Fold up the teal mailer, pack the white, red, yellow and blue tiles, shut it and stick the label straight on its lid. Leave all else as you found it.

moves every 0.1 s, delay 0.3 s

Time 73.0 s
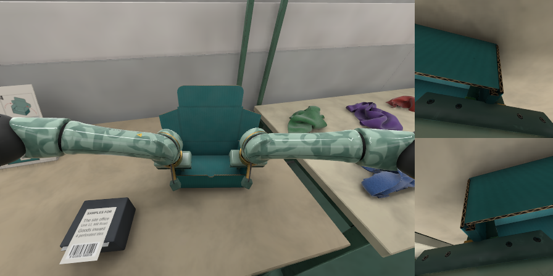C541 R532618344499591541400500499009e598549296 L473618343501592539400501500017e409542300 E500541

L501507504504500500500
L500507503
hold
L501506503
R501500502 L501503503
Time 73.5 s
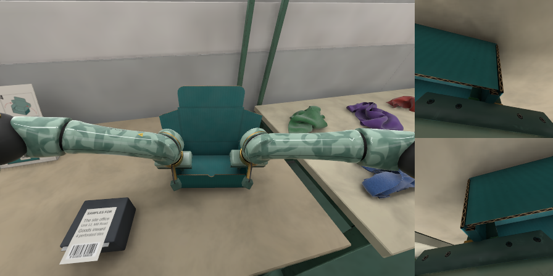C541 R533618343500591541400500499009e598548295 L474618343500592540400501499009e410542300 E500541

R501494502 L501496503
R500480501 L500482503
R498466498 L499467500502501500500
R498459496 L498460498
R498460496499500501500 L498461498
R498461497 L498461500
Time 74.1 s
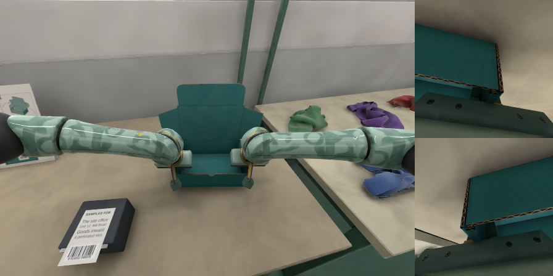C541 R533612343500590543400501500009e599544294 L474613342501591542400501500009e408538298 E500541

R498463497499500501500 L498464499e498476495
R499476497499500501500 L499477499e500484497
R500491498 Le501493499
R500499500 L500500501
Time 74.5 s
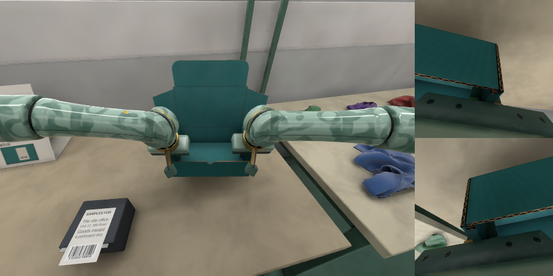C541 R532596342501590543400501500009e600534294 L473596342502591542400501501009e406528296 E500541

hold
hold
B499503501
B497508502
